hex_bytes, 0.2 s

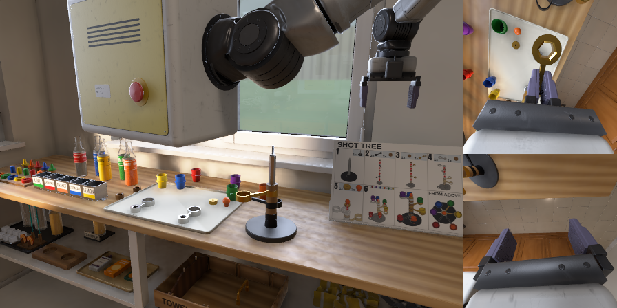R 374 56 754, 0 100 0, 96 0 -28, 94. L -122 179 1080, 23 97 -8, -31 0 -95, 7. Base. Camera 1294, 0 23 97, 100 0 0

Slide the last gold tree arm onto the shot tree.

800800800800800800000A648707F18F47F9480FFF800800800
